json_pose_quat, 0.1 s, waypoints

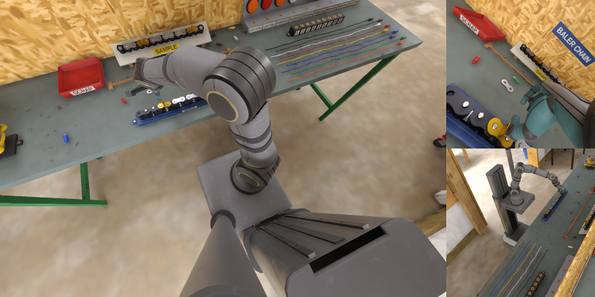R 491 222 87, 1 7 -100, 100 -5 1, 15, tips 14 20 90, 14 59 91, 6 37 55. Base. Camera -9 138 577, 34 -14 -93, -37 -93 0
{"arm": {"position": [0.491, 0.222, 0.087], "rotation": [0.022, -0.724, -0.689, -0.030], "gripper": 0.015, "thumb": [0.014, 0.020, 0.090], "index": [0.014, 0.059, 0.091], "middle": [0.006, 0.037, 0.055]}, "base": [0.000, 0.000, 0.000]}

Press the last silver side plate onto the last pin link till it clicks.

{"arm": {"position": [0.568, 0.242, 0.083], "rotation": [0.011, -0.754, -0.657, -0.011], "index": [0.014, 0.060, 0.091], "middle": [0.006, 0.037, 0.060]}}
